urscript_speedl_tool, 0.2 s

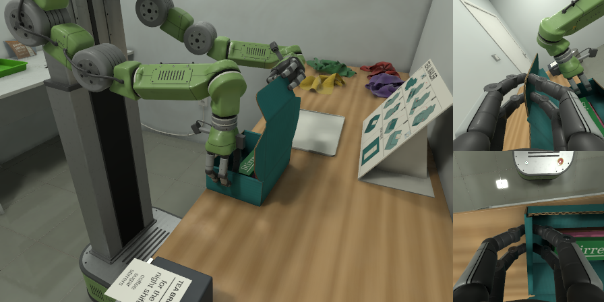R 1 466 650, 0 100 0, 47 0 88, 3, tips 19 -8 146, 18 11 146, -18 11 146, -18 -8 146. L 156 256 785, -24 -1 -97, -76 63 18, 0, tips 19 5 144, 18 -8 147, -18 -5 146, -18 9 147. Base. Camera 1317, 1 51 86, 100 -2 0

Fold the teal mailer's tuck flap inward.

speedl(in_tool([0.000, 0.000, 0.000, 0.00, 0.00, 0.00]), a=5) # right
rq_move(255) # right
set_thumb([0.000, 0.000, 0.000]) # right
set_index([0.000, 0.000, 0.000]) # right
set_middle([0.000, 0.000, 0.000]) # right
set_ring([0.000, 0.000, 0.000]) # right
speedl(in_tool([-0.007, 0.057, -0.013, 0.02, -0.01, 1.37]), a=5) # left
rq_move(255) # left
set_thumb([0.000, 0.000, 0.000]) # left
set_index([0.000, 0.000, 0.000]) # left
set_middle([0.000, 0.000, 0.000]) # left
set_ring([0.000, -0.004, -0.005]) # left
set_base([0.000, 0.000, 0.00])
